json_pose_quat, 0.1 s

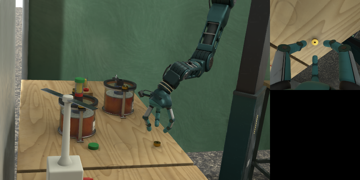R 124 511 84, 1 -1 -100, -52 -85 0, 56, tips 0 -36 153, 32 18 153, -31 18 153. Base. Camera -458 1856 660, 44 -85 -28, -87 -48 9
{"arm": {"position": [0.124, 0.511, 0.084], "rotation": [0.002, 0.962, -0.272, 0.004], "gripper": 0.056, "thumb": [0.000, -0.036, 0.153], "index": [0.032, 0.018, 0.153], "middle": [-0.031, 0.018, 0.153]}, "base": [0.000, 0.000, 0.000]}

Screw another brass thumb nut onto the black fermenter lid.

{"arm": {"position": [0.119, 0.514, 0.067], "rotation": [0.000, 0.966, -0.260, 0.000], "thumb": [0.000, -0.037, 0.153], "middle": [-0.031, 0.018, 0.152]}}
